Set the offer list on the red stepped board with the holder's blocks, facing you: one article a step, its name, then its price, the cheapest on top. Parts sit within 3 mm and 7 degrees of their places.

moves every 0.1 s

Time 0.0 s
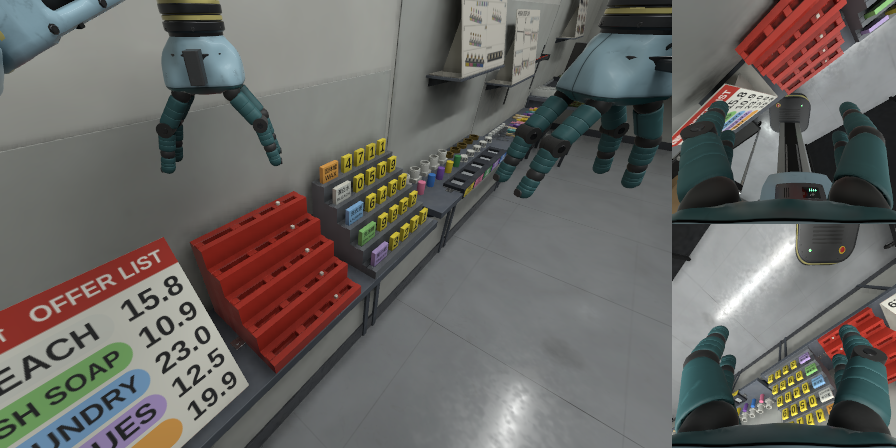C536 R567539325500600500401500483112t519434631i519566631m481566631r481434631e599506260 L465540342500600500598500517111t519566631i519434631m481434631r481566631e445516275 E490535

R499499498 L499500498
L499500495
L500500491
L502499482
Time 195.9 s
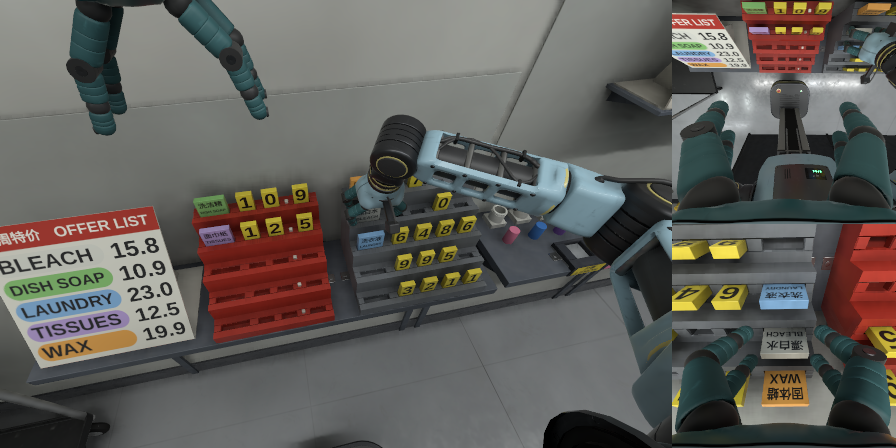C549 R520614356493593536402500480063t518461631i519539631m481539631r481461631e593567304 L467535315500600500598500521111t519566631i519434631m481434631r481566631e425495252 E489549

hold
hold
R499500499501500500500
hold
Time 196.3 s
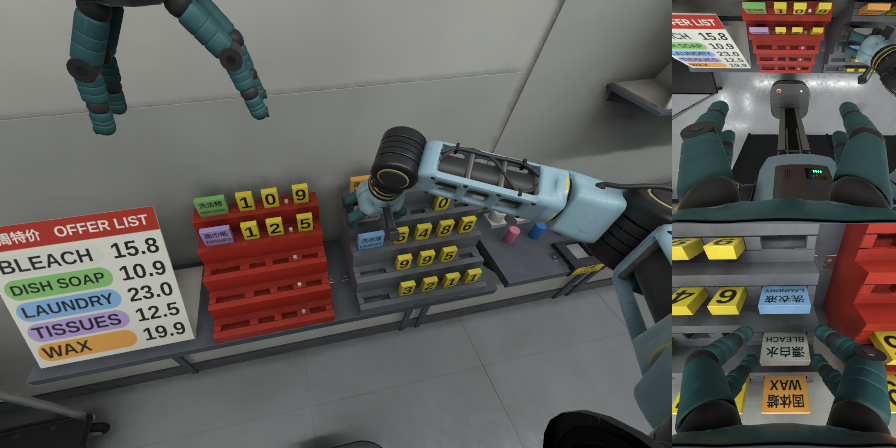C549 R520616356492592538402500480063t518461631i519539631m481539631r481461631e594568303 L467535315500600500598500521111t519566631i519434631m481434631r481566631e425495252 E489549

hold
hold
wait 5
Rm500494500r500506500
hold
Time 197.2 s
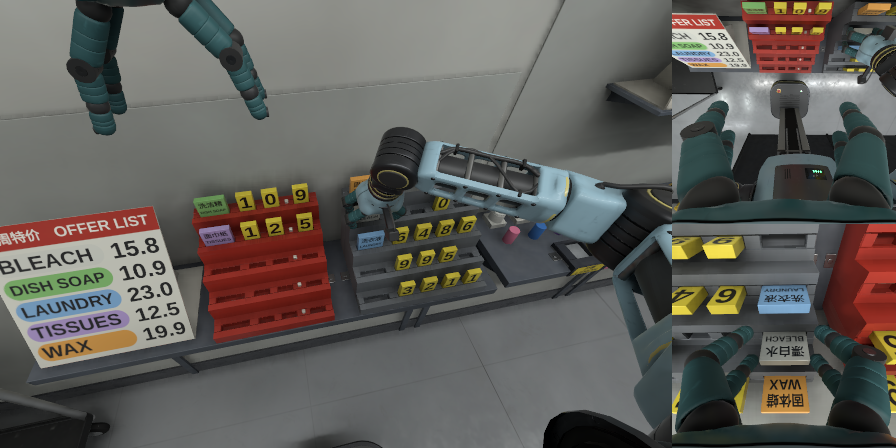C549 R520616356492592538402500480063t518461631i519539631m481538631r481462631e594568303 L467535315500600500598500521111t519566631i519434631m481434631r481566631e425495252 E489549

hold
Rm500495499r500505499
Rm500492499r500507499
Rm500490498r500509498
Rm500488498r500511498
Rm500486498r500513498
Rm500485498r500515498
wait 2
R499494498
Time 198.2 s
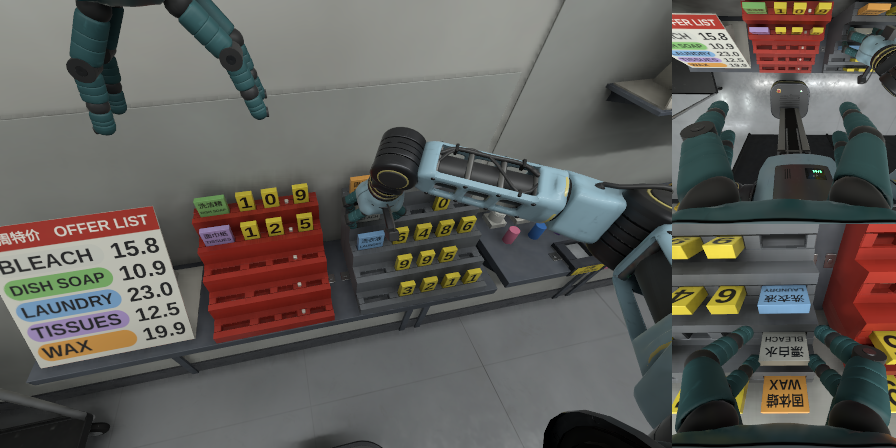C549 R520616356492592538402500480063t518461631i519539631m481535631r481465631e594568303 L467535315500600500598500521111t519566631i519434631m481434631r481566631e425495252 E489549

R499487498
R500475496e501488502
R500465491
R495461481
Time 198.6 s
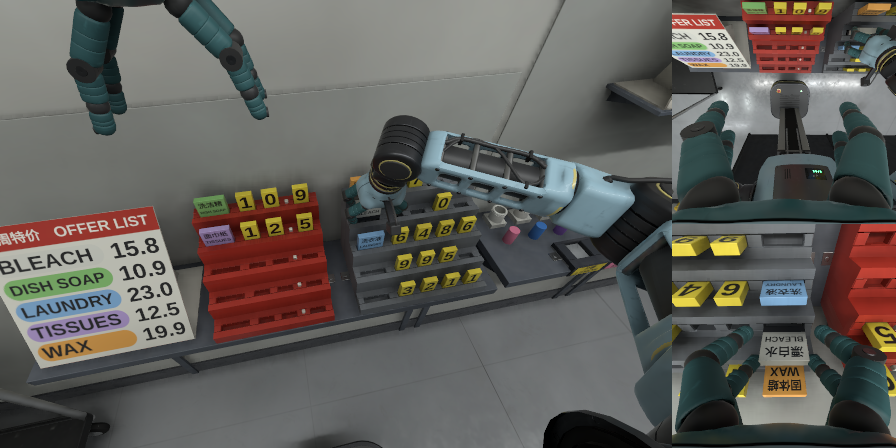C549 R520610355492592539402500480063t518461631i519539631m481535631r481465631e594565303 L467535315500600500598500521111t519566631i519434631m481434631r481566631e425495252 E489549

R487465470
R470478467
R453492468
R440502471
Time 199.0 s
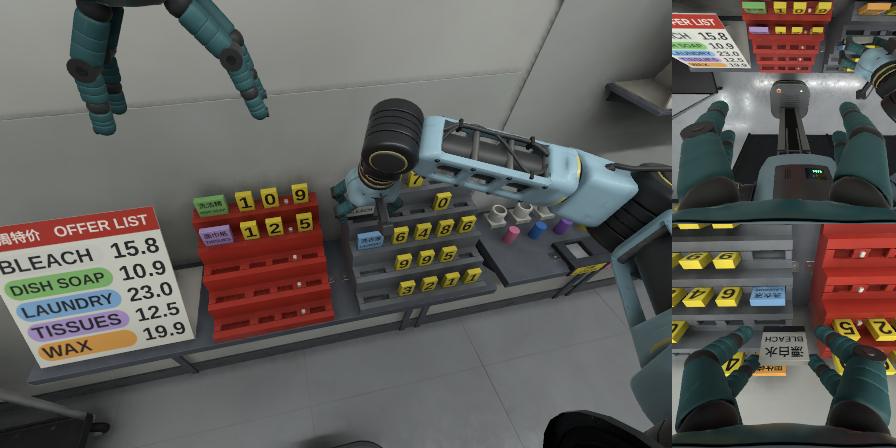C549 R512602346492592539402500480063t518461631i519539631m481535631r481465631e589563307 L467535315500600500598500521111t519566631i519434631m481434631r481566631e425495252 E489549

R434507473
R432509474e441505517
R432510473e438503513
R433510473
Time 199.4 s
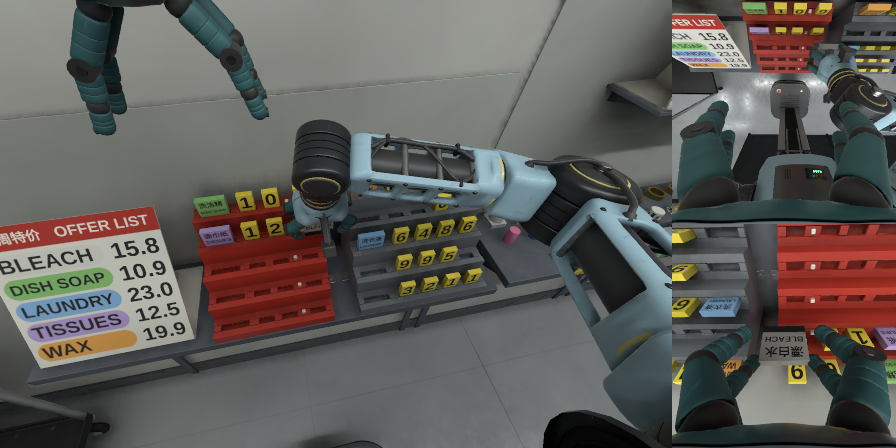C549 R491605338493592538402501480063t518461631i519539631m481535631r481465631e571564312 L467535315500600500598500521111t519566631i519434631m481434631r481566631e426495252 E489549

R433510473
R432510474500499501500
R432510474
R432511475
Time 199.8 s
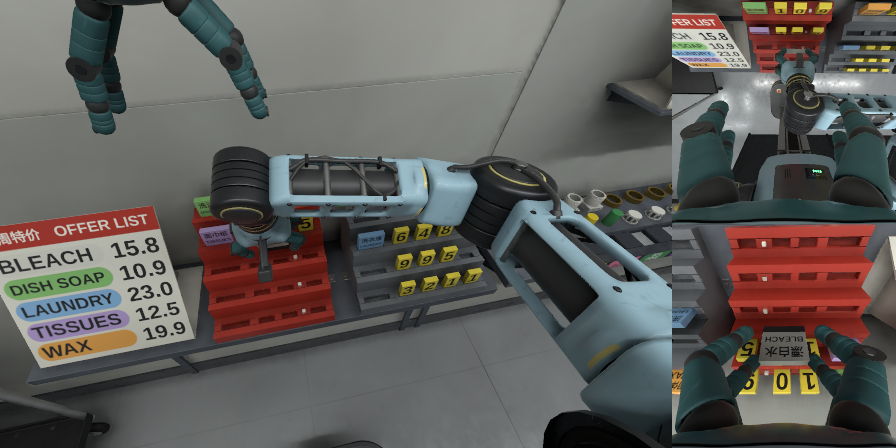C549 R470608330493592538402501480063t518461631i519539631m481535631r481465631e549565312 L467535315500600500598500521111t519566631i519434631m481434631r481566631e426495252 E489549

R434512477
R440516486
R450521496
R465526506
